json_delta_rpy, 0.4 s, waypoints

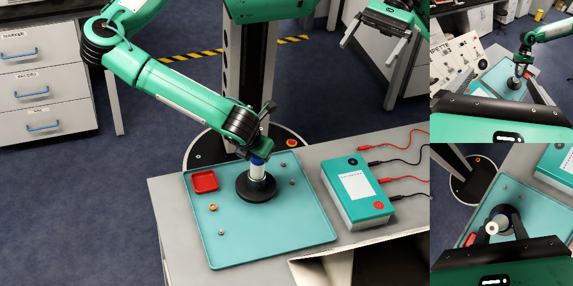R 539 -146 150, -32 34 -88, 73 69 0, 41. L 513 107 421, 54 -68 -49, -79 -61 -3, 110. Camera 1448 -444 1191, -67 14 -73, 20 98 0

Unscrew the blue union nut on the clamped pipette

{"right": {"position": {"x": -0.7, "y": 1.4, "z": -2.6}, "rotation": {"roll": -0.1, "pitch": -0.2, "yaw": 48.9}, "grip": 0.30}, "left": {"position": {"x": -0.1, "y": 0.0, "z": 0.2}, "rotation": {"roll": 0.0, "pitch": -0.1, "yaw": 0.0}}}
